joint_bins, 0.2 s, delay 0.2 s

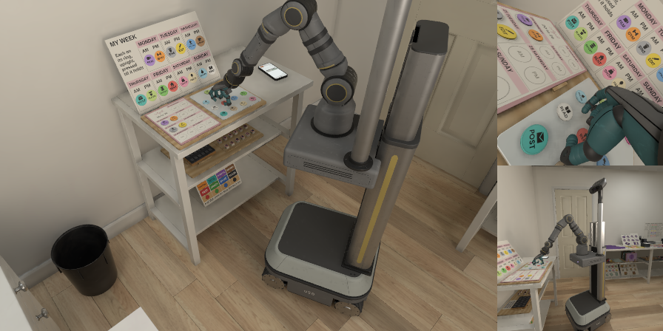R joints -3 28 -9 119 33 -4 -23, 516 -41 31, 0 0 -100, 97 -23 0, 25, tips 13 13 91, 13 65 92, 5 36 62. Torso joints 501. Base. Camera -86 1085 877, 29 -67 -68, -92 -39 -1

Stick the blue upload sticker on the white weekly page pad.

154 131 145 128 114 128 127 79 128 128 128 128 128 128 128 128 128 128 128 128 128
